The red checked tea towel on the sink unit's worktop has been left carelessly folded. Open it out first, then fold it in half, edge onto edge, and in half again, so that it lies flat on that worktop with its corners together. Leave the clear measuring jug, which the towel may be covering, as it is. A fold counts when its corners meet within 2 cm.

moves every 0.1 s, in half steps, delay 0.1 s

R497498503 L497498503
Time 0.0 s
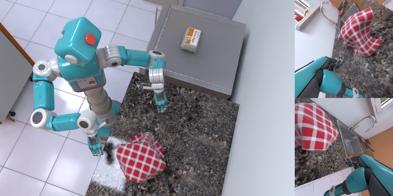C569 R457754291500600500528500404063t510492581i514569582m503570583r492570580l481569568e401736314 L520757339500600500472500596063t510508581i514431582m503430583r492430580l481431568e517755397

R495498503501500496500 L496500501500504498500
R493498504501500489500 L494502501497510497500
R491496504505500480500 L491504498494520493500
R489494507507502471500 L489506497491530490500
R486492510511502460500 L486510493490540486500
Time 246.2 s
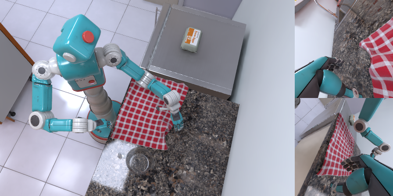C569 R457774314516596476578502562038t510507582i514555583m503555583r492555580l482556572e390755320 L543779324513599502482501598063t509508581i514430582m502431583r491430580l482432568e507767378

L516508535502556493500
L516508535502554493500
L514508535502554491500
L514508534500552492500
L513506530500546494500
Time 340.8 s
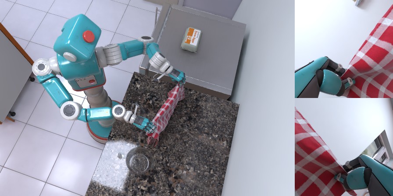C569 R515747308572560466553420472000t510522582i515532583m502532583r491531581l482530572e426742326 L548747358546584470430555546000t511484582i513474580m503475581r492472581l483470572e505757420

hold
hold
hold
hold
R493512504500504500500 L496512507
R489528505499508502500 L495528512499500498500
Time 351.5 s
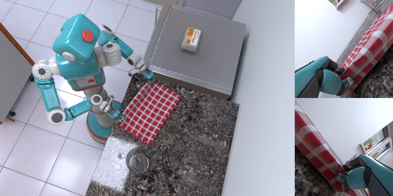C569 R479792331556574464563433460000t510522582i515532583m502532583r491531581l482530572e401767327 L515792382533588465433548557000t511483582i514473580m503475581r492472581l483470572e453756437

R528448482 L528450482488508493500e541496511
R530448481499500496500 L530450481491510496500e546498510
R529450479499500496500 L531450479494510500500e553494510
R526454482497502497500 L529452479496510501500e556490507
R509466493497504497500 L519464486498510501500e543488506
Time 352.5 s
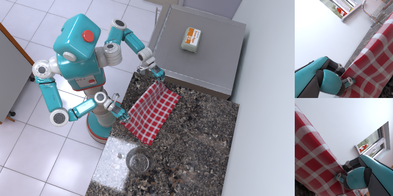C569 R484777328555572459558431457000t510522582i515532583m502532583r491531581l482530572e406762325 L524777376529584454442553562000t512483582i514473580m503475581r492472581l483470572e465753441

R467540524 L469538521504494499500e454508492
R469540521502500501500 L469538521504494501500e456506492
R473538520 L473538520507494502500
R476536517500500500500 L476536517509494504500
R480534516e490514509 L477534515509494504500
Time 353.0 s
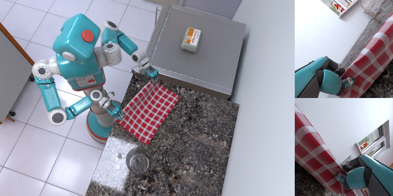C569 R476787333555573459558432456000t510522582i515532583m502532583r491531581l482530572e401768328 L517787381531586460438550561000t511483582i514473580m503475581r492472581l483470572e455755438

R479532514e491512507 L479532514512496505500e482502495
R480530512 L483528513512496505500e489498499
R484524511 L485524513510498506500i496517488
R490514507 L490514507505498503500
R495504504498500499500
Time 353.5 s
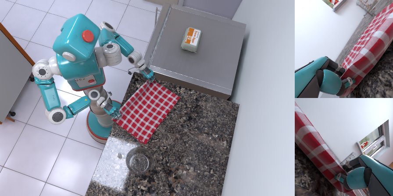C569 R472795336555573459558432456000t510522582i515532583m502532583r491531581l482530572e399770330 L512795384528591469434542563000t512483582i514473580m503475581r492472581l483470572e452755438

Li496517487
hold
hold
R503488497 L504488499497502497500
R510476493499500496500 L511474495492502494500
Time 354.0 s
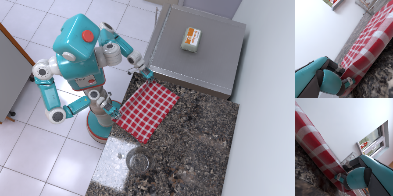C569 R473794336555572458558431457000t510522582i515532583m502532583r491531581l482530572e399770330 L513794384529591469435542563000t512483582i514473580m503475581r492472581l483470572e452755438

R517462487496500495500 L518460489485502490500e511500503
R522452483496500493500 L522452483480502487500e515502502
R527446480493500491500 L526448482479504483500e522502504
R529446479492500488500 L528448482480502481500e526502505
R529448479490500486500 L528448482482502480500e526506503
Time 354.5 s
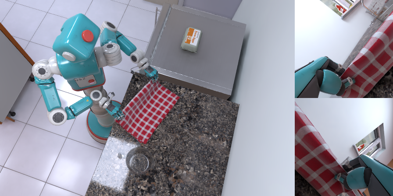C569 R480783331560567455553425460000t510522582i515532583m502532583r491531581l482530572e403766327 L520783379538580454442559556000t512483582i514473581m503475581r492472581l483470572e457755439

R529450479489500484500 L527448480482500480500e524514497
R531450479487500485500 L530450481481498478500e520528488
R533452478487498483500 L530454481481496476500
R531458479486498481500 L528460482483494476500
R528464482486498481500 L526462482483492476500
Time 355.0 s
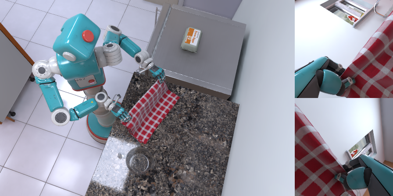C569 R489770325569552450542415469000t510522582i515533583m502532583r491531581l482530572e409762326 L528770373553563444455578544000t512483581i514473581m503475581r492472581l483470572e461762435

R528466482484498482500i494477484 L524466483481490476500
R528468482484500480500 L523468485481490476500
R520478484486500481500 L518480489484490482500
R512494492490498486500 L510494493490490486500
R498514501493498491500e505504505 L498512501496492493500
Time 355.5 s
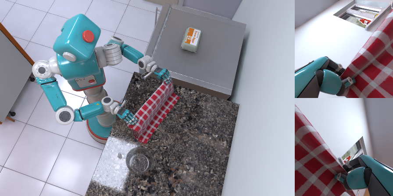C569 R495764321576535445529406479000t510522582i515533583m502532583r491531581l482530572e413761327 L534764369567545441466589529000t512483581i514473581m503475581r492472581l483470572e464771428

R486530508e498510507 L486528508500494500500
R479536512499500498500e492516509 L479536512503496503500
R477536515499500498500e490518509 L479538514505498505500
R477536515 L479536514506500507500
R477534515 L477534515507502509500
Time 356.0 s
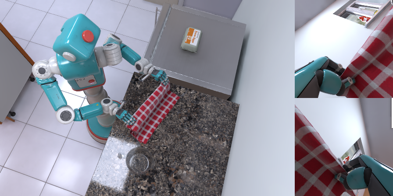C569 R492773323577532445526405482000t510522582i515533583m502532583r491531581l482530572e411765329 L530772372569547445463588530000t512483581i514473581m503475581r492472581l483470572e460768431

R479530512 L479530514506502507500
R482524511 L483524513504500505500
R488514508 L488512508503500503500
L495504504
hold
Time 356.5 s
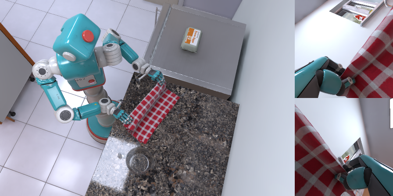C569 R488778325577532445526405482000t510522582i515533583m502532583r491531581l482530572e409768330 L527778374566552446460585533000t512483581i514473581m503475581r492472581l483470572e459764434

hold
hold
hold
R493506504503500503500 L491506505504500505500
R486514508506500507500 L486516508507500510500
R480524512507500510500 L479524512513500517500
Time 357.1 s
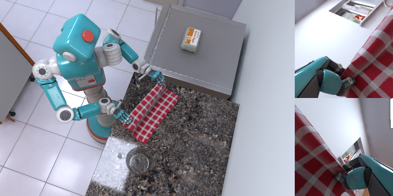C569 R488779326576534445528406480000t510522582i515533583m502532583r491531581l482530572e408768331 L527779374565555447458584535000t512483581i514473581m503475581r492472581l483470572e458763434

R477530515510500514500 L475530515516502520500
R475532515511500516500 L475532515517502522500
R475532515511500516500 L477532515517502522500
R477530515511498516500e487502498 L479528512516502520500
R479528512513498515500 L480526512516502518500
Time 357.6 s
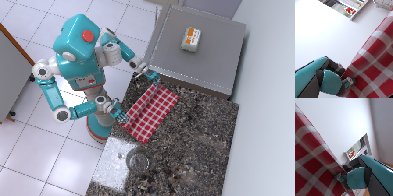C569 R482788329571548449539412472000t510522582i515533583m502532583r491531581l482530572e404770331 L521787378552573455444569546000t512483581i514473580m503475581r492472581l483470572e452762434

R480524512513500515500 L480526512516502518500
R482524511511500516500 L480524512516502518500e491496498
R484520511510500514500 L484520511513502515500
R486516508507500510500 L486516510510502514500
R489510505504500505500 L491510507
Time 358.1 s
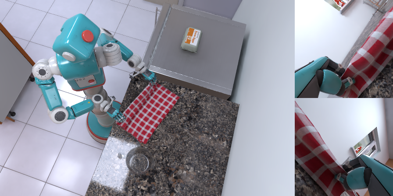C569 R478794332564562455550421464000t510522582i515532583m502532583r491531581l482530572e401771331 L516794381539585465436553555000t512483581i514473580m503475581r492472581l483470572e450761433

hold
hold
hold
R504486499 L504488499497500497500
R509472495499502498500 L509474493494502493500e515494510
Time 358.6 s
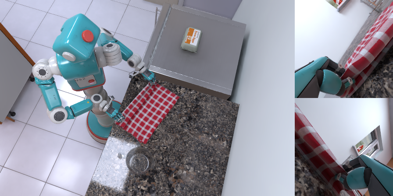C569 R477794332563563455551423463000t510522582i515532583m502532583r491531581l482530572e400771331 L516794381538586465435551556000t512483581i514473580m503474581r492472581l483470572e450761433

R514458492 L516460489491504490500e528488517
R520448488497502497500 L521450486488506487500e534488517
R521442488495504495500 L525444485485506485500
R520442488495504495500 L527444484486506487500
R520442488496504495500e521476488 L526444482486508487500
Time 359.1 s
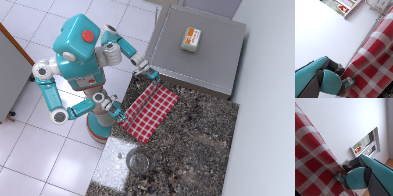C569 R483782329564560452548420464000t510522582i515532583m502532583r491531581l482530572e404767328 L522782377545577455443563553000t512483581i514473581m503474581r492472581l483470572e458759437

R520444488496504495500e523476487 L526444482488508487500
R520444488496504495500e522478490 L526444482488508487500
R516446489496506495500e521482492 L524446483488508489500i496517487
R506454498496508495500e518486497 L516456489491508492500
R493468506497508497500 L507468494495508495500
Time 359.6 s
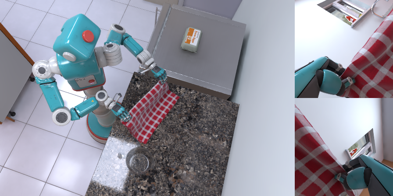C569 R487768326564556447543417464000t510522582i515533583m502532583r491531581l482530572e410762326 L529768372548568444454573550000t512483581i514473581m503475581r492472581l483470572e467758438

R481482514499508498500 L494482502498508499500e516474512
R473496520500508500500 L486496508501508502500e503474512
R471512523501506502500 L481512514503504503500e488484508
R473524520 L478524517503500503500e475498501
R474530520501502502500 L476530519503498503500e465510495
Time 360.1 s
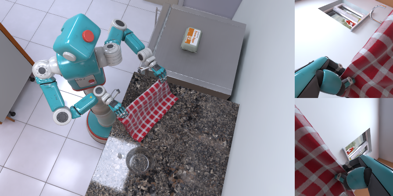C569 R482768330561556444541417462000t510522582i515532583m502532583r491531581l482530572e408764327 L526769373544569442455573552000t512483581i514473581m503475581r492472581l483470572e466753441

R476532519 L476530519505496503500e456524485
R478528517502500501500 L478528517505498503500e455528482
R481524514502500501500 L481522514505498503500e464522483
R488514510 L488512510e480512489
Le493504496
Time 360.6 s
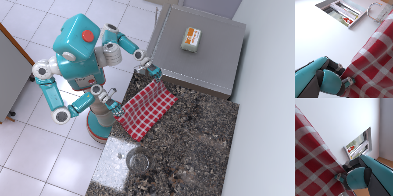C569 R477775334560558444542418461000t510522582i515532583m502532583r491531581l482530572e406768329 L522775377544572446452569554000t512483581i514473581m503475581r492472581l483470572e457758437

hold
R498498501
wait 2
L496500501
hold
R499496498 L500496500
R508488491500498500500 L507488494498500499500e516500504
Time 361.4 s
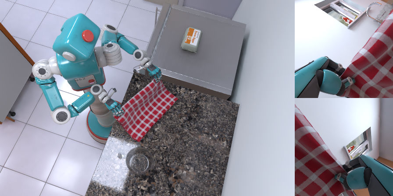C569 R477775334560558444542418461000t510522582i515532583m502532583r491531581l482530572e406768329 L522775377544572446452569554000t512483581i514473581m503475581r492472581l483470572e457758437

R520480482 L515480487496500495500e525510499
R532470472498496499500 L527470478496500493500e533526491
R540460466497496497500 L534462472493498491500
R545456462497496497500 L539458468493498491500
R545456462 L541456468496498493500
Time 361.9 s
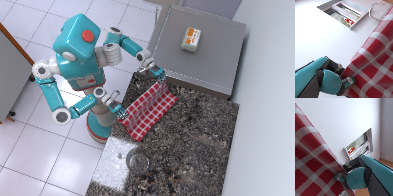C569 R484769328561557445542418462000t510522582i515532583m502532583r491531581l482530572e409763327 L528770372547568444455573552000t512483581i514473581m503475581r492472581l483470572e463763435

R546456464499498498500 L545456467497498497500
R545456467499498496500 L546456466497496497500
R545458467 L546456466
R545458467 L546458466
R545458468499496498500 L548458465500498500500
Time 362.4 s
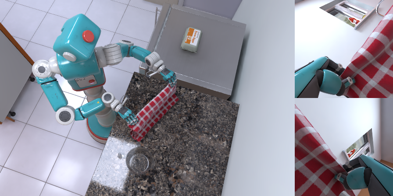C569 R498758317563555446541416464000t510522582i515532583m502532583r491531581l482530572e418755325 L541758362550565443457576549000t512483581i514473581m503475581r492472581l483470572e484773422

R543460469499492498500 L550458465
R544462471499486498500 L551460467
R540464474499482498500e527458501 L548464470502500501500
R531470479500484500500e523462502 L537472477
R521480486500488500500e520474505 L525480485
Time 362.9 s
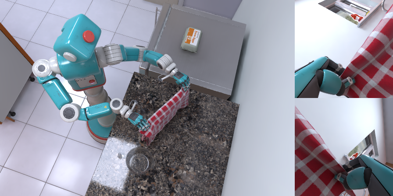C569 R511748309569554453544416469000t510522582i515533583m502532583r491531581l482530572e425745326 L555748353550566444456575549000t512483581i514473581m503474581r492472581l483470572e501768414

R507488494 L510488493
R498494501 L500494500
hold
hold
hold
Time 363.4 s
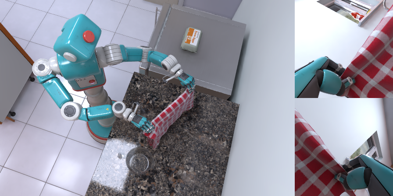C569 R513746308571554455545416470000t510522582i515533583m502532583r491531581l482530572e426744326 L558746351550566444456575549000t512483581i514473581m503474581r492472581l483470572e503766413

hold
hold
R495498504 L496498501
hold
hold
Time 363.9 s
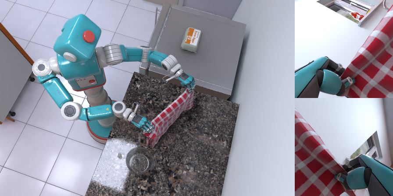C569 R513746308571554455545416470000t510522582i515533583m502532583r491531581l482530572e426744326 L558746351550566444456575549000t512483581i514473581m503474581r492472581l483470572e503767412

hold
hold
hold
hold
hold
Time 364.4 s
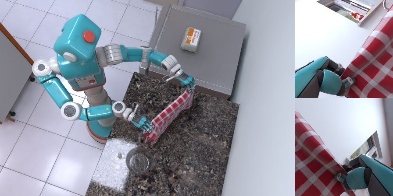C569 R513746308571554455545416470000t510522582i515533583m502532583r491531581l482530572e426744326 L558746351550566444456575549000t512483581i514473581m503474581r492472581l483470572e503767412

hold
hold
hold
hold
hold
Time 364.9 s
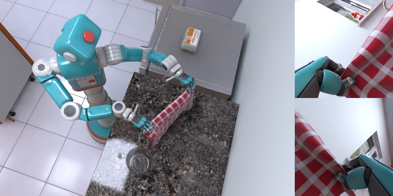C569 R513746308571554455545416470000t510522582i515533583m502532583r491531581l482530572e426744326 L558746351550566444456575549000t512483581i514473581m503474581r492472581l483470572e503767413

hold
hold
hold
hold
hold
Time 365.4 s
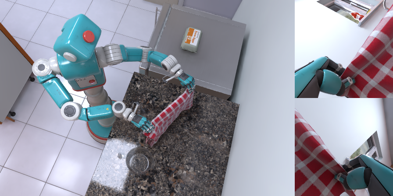C569 R513746308571554455545416470000t510522582i515533583m502532583r491531581l482530572e426744326 L558746351550566444456575549000t512483581i514473581m503474581r492472581l483470572e503767413

hold
hold
R495510504 L495510504502500501500
R493522504500502500500 L493522504503500503500
R491530507 L490528507503498503500
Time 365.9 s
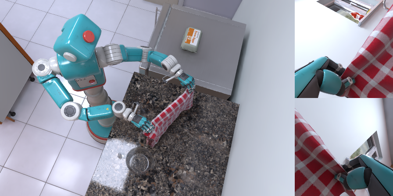C569 R513747308571554455545416470000t510522582i515533583m502532583r491531581l482530572e426745326 L558747351550567445455574550000t512483581i514473581m503474581r492472581l483470572e502767413

R488528508499504498500 L485526513503498503500
R482522511497504497500 L476518519502496501500
R479512514496504495500 L471510523502494501500
R479508514494504493500 L467506524500492500500
R479506514494504493500 L465506524500492500500
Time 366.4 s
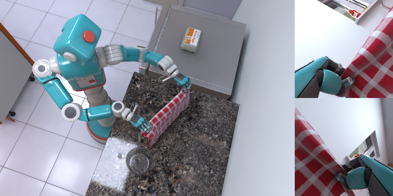C569 R510754310571552452542414470000t510522582i515533583m502532583r491531581l482530572e423751327 L553753355550570448452572550000t512483581i514473581m503474581r492472581l483470572e495771415

R479504514494502493500 L465504524500494500500
R477504513494502493500 L467504524500496500500
R475504515496502493500 L467504524498498501500
R475504515496502493500 L465502524496502501500
R474502518494500493500 L465502524496506501500
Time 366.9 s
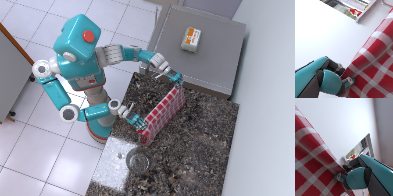C569 R505755314572545448536411473000t510522582i515533583m502532583r491531581l482530572e419756327 L545755361552569450449572547000t512483581i514473581m503474581r492472581l483470572e486774419

R470502519493498491500e479508493 L465502524496510501500
R468502519493496491500 L465502524494512502500
R469502517496496493500 L467502522495514504500
R473502516496498493500i494477484 L471502521495514504500
R477502515496498493500 L474500518494510502500
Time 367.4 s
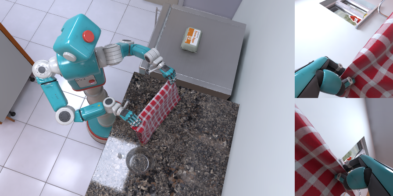C569 R498756317576538447531408478000t510522582i515533583m502532583r491531581l482530572e414758325 L537756366546568443452573549000t512483581i514473581m503475581r492472581l483470572e478771426

R484500509 L483500513
hold
hold
hold
hold
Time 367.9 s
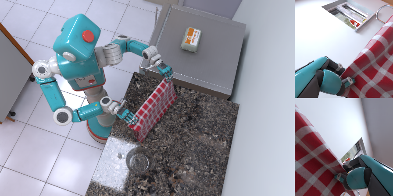C569 R496756319577535447529406480000t510522582i515533583m502532583r491531581l482530572e412760325 L534756369543567439454574549000t512483581i514473581m503475581r492472581l483470572e474769429

R497498503
hold
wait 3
R497500503 L496500501500502500500
R490506507 L490506507501504502500
R483512513 L483512513501504502500
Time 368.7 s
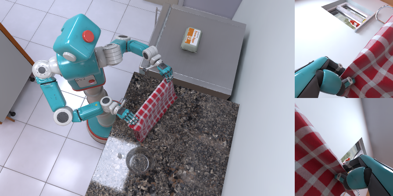C569 R495757320577535447529406480000t510522582i515533583m502532583r491531581l482530572e412760326 L533757369542567439454574550000t512483581i514473581m503475581r492472581l483470572e474769430

R476518517498500501500 L478516519501504502500
R473524520 L474520520501506504500
R473526520501500502500 L473524520
R473526520 L473526522501504504500
R473526520504500505500 L473528520501502504500
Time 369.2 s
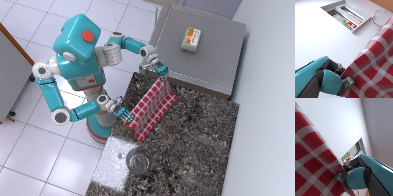C569 R490762324577536447530407480000t510522582i515533583m502532583r491531581l482530572e408764327 L528762373538569438454572552000t512483581i514473581m503475581r492472581l483470572e466767432

R474526520504500507500e486508502 L474528520501500504500
R474528518506500507500e486506502 L474526520503498503500e463492502
R476526517507500509500 L474528520504498505500e467482507
R474526520507500509500 L474528520504498505500e469478507
R476526519505500509500 L476528519503498503500e470482504
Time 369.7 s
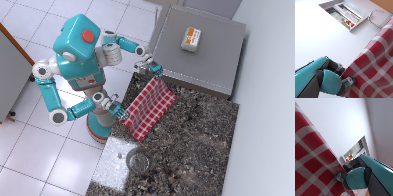C569 R483770329574544449536410475000t510522582i515533583m502532583r491531581l482530572e402767328 L521770378535572440451569553000t512483581i514473581m503475581r492472581l483470572e454764433

R478524517505500509500 L478524517505498503500e473486501
R481520514504500507500 L481520514505498503500e479490500
R488510508504500505500 L488510508e487494499
Le496498501
hold
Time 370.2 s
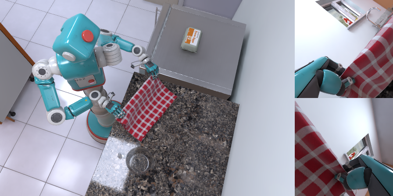C569 R480775332572550451541413472000t510522582i515533583m502532583r491531581l482530572e400768329 L518775381535574443449566554000t512483581i514473581m503474581r492472581l483470572e450762433

R498500501
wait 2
Li496517487
hold
R497500503 L497502503501500502500
R491508507502500501500 L491510507504500505500e498488507
R488518508505500505500 L486518510509500508500e498476515
R484524511507500509500 L483524513512500511500e502466520
